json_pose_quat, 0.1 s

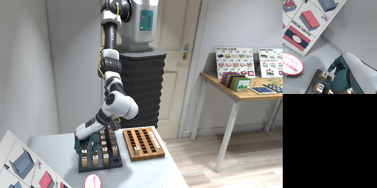R 450 -514 60, -2 -3 -100, -35 -94 4, 11, tips 15 29 124, 15 65 125, 6 43 74, -10 40 66, -21 39 60. Base. Camera 1031 -716 578, -73 55 -41, 57 82 7
{"arm": {"position": [0.450, -0.514, 0.060], "rotation": [0.018, 0.984, -0.176, -0.009], "gripper": 0.011, "thumb": [0.015, 0.029, 0.124], "index": [0.015, 0.065, 0.125], "middle": [0.006, 0.043, 0.074], "ring": [-0.010, 0.040, 0.066], "little": [-0.021, 0.039, 0.060]}, "base": [0.000, 0.000, 0.000]}

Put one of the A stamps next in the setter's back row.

{"arm": {"position": [0.448, -0.522, 0.054], "rotation": [0.021, 0.984, -0.176, -0.006], "index": [0.015, 0.066, 0.125]}}
